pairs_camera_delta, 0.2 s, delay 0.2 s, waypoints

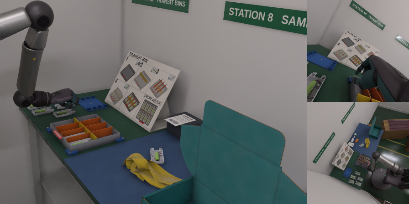R -352 15 1450, 43 56 71, 72 -69 11, 0, tips 15 36 124, 16 58 125, 7 43 73, -10 41 64, -21 39 59. Base. Camera 651, 5 -93 -37

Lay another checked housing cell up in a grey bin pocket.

position x=-34 y=-25 z=+77 rotation rx=-21.9 ry=-12.5 rz=+19.7 thumb thumb_x=+0 thumb_y=+1 thumb_z=-1 middle middle_x=+0 middle_y=+1 middle_z=+1 ring ring_x=+0 ring_y=+0 ring_z=+1 little little_x=+0 little_y=+0 little_z=+0
